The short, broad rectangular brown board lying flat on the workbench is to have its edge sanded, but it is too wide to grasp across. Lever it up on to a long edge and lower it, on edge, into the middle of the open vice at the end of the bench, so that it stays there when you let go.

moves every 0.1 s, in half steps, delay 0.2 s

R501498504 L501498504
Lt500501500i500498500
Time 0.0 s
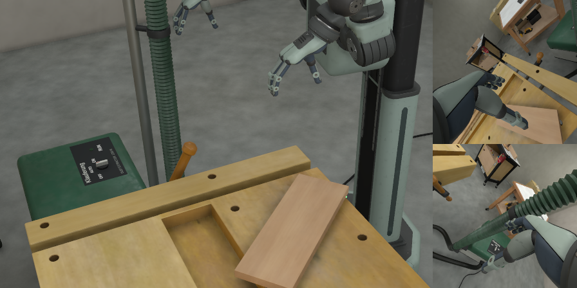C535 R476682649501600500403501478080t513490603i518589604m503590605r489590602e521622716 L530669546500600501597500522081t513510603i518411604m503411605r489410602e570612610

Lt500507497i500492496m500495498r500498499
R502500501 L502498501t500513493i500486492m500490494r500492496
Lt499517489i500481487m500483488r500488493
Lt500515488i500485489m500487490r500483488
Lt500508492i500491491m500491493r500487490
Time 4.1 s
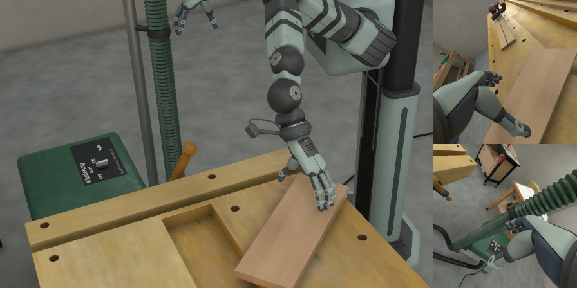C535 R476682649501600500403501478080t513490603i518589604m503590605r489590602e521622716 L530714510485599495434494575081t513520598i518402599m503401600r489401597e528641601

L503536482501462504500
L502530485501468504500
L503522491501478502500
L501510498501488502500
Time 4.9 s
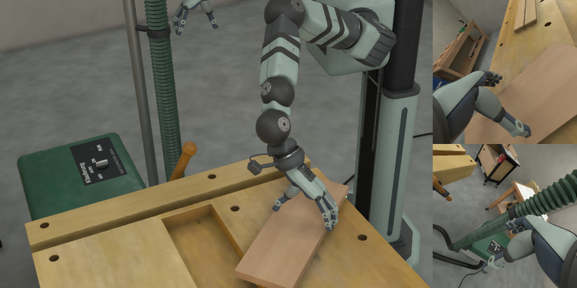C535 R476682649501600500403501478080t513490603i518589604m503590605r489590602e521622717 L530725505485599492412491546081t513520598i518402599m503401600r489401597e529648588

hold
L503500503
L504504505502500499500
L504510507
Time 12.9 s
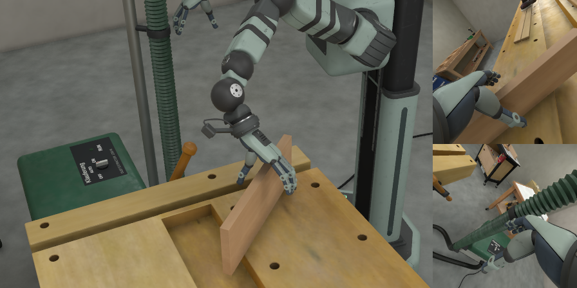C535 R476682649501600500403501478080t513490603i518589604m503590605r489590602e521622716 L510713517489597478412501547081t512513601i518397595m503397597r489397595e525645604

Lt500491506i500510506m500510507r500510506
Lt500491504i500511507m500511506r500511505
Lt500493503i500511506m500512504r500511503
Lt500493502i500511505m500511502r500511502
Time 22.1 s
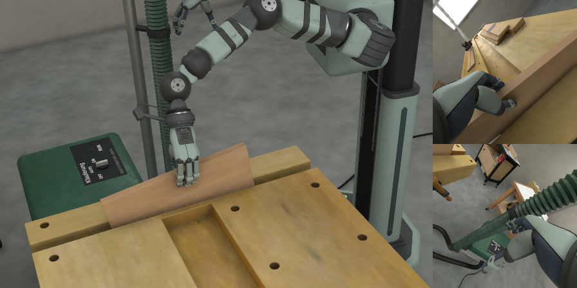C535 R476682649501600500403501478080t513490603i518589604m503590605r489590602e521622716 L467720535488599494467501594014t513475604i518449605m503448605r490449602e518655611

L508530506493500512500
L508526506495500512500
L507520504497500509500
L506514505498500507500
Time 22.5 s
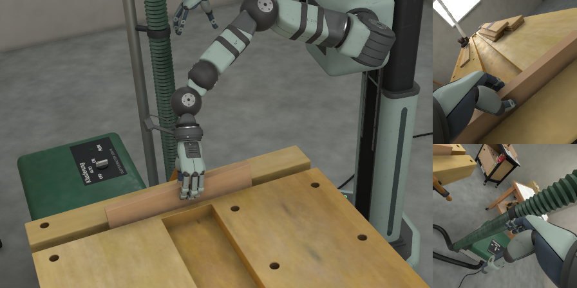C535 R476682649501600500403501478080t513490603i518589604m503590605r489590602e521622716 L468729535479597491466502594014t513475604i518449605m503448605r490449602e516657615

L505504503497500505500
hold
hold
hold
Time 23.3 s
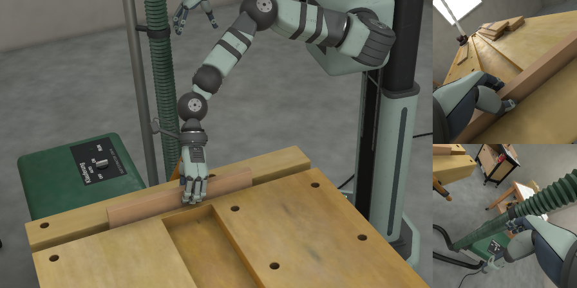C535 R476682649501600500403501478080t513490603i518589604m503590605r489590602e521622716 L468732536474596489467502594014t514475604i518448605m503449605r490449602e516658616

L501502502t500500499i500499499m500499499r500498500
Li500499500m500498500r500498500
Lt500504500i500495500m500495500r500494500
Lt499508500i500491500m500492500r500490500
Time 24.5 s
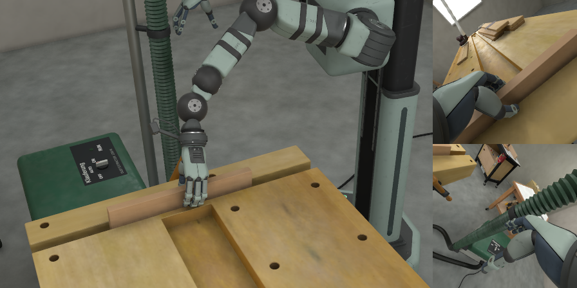C535 R476682649501600500403501478080t513490603i518589604m503590605r489590602e521622716 L468732536474596489466502594036t512485604i518437605m503437605r490435602e516658616

L509444508t500503500
L519432515t500506500i500495500m500495500r500495500
L530428522t500502500i500498500m500498500r500498500
L540430529t500505500i500495500m500495500r500495500
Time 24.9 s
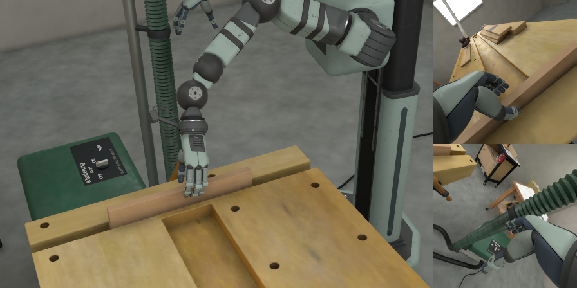C535 R476682649501600500403501478080t513490603i518589604m503590605r489590602e521622716 L469724536474596489466502594044t512489604i518433605m503432605r490432602e518653617

L535448527e530452522
L519474515e525460492
L505494503e520472469
Le515478462
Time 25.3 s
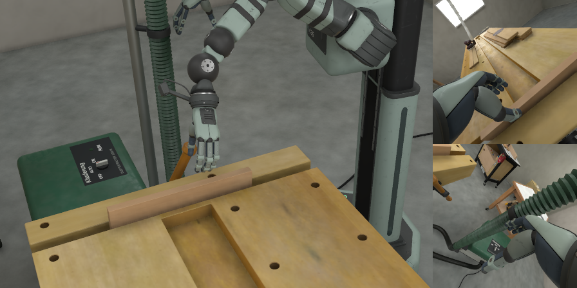C535 R476682649501600500403501478080t513490603i518589604m503590605r489590602e521622716 L476711541474596489467502594053t512493604i518428605m503428605r490427602e524643624

L502498499500498500500e515482462
Le515484460
Le514488456
L507490504t500502500i500499500m500498500r500498500e516488464
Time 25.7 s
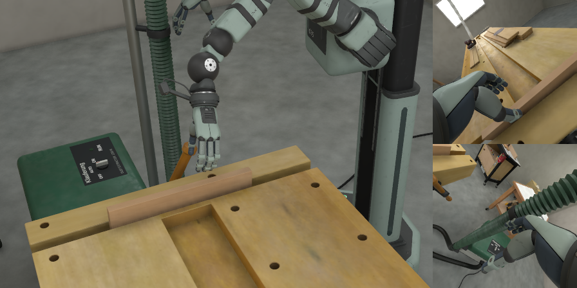C535 R476682649501600500403501478080t513490603i518589604m503590605r489590602e521622716 L476711541474596489466502594055t512494604i518427605m503427605r490426602e528636617

L518478511i500498500e520480490
L524468518i500499500e522476510
L520472517i500499500
L514484510
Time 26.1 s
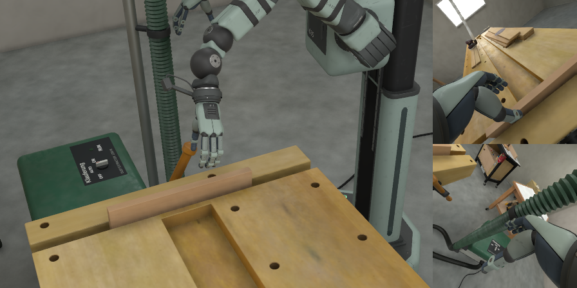C535 R476682649501600500403501478080t513490603i518589604m503590605r489590602e521622716 L479708543474596489466502594058t512496604i518425605m503425605r490425602e533632611

L506494505
hold
hold
hold
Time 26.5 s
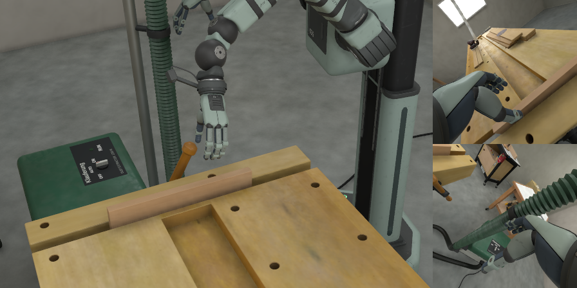C535 R476682649501600500403501478080t513490603i518589604m503590605r489590602e521622716 L481705544474596489466502594059t512496604i518425605m503425605r490424602e536629613

hold
hold
hold
hold
hold
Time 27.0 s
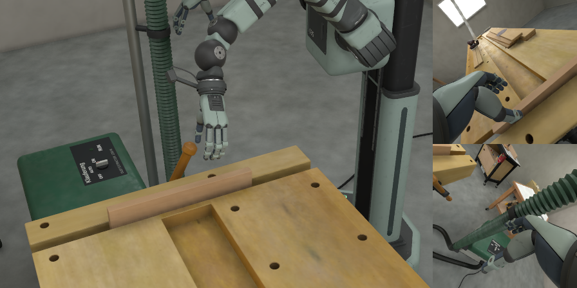C535 R476682649501600500403501478080t513490603i518589604m503590605r489590602e521622716 L481705544474596489466502594059t512496604i518425605m503425605r490424602e536629613

hold
hold
hold
hold
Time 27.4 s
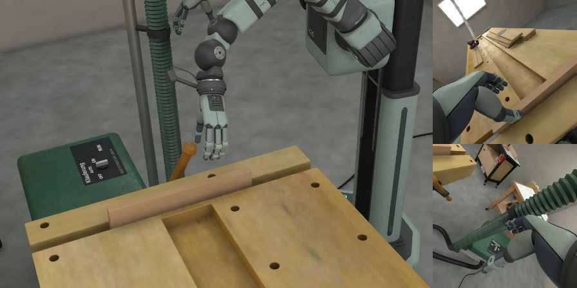C535 R476682649501600500403501478080t513490603i518589604m503590605r489590602e521622716 L481705544474596489466502594059t512496604i518425605m503425605r490424602e536629613

hold
hold
hold
hold
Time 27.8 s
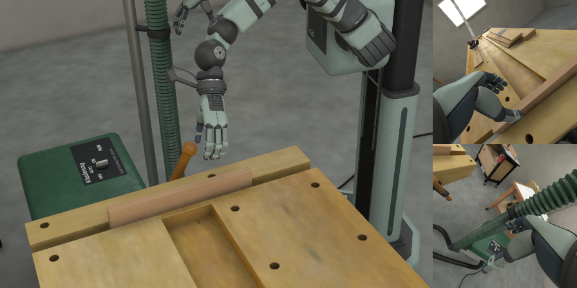C535 R476682649501600500403501478080t513490603i518589604m503590605r489590602e521622716 L481705544474596489466502594059t512496604i518425605m503425605r490424602e536629613

done
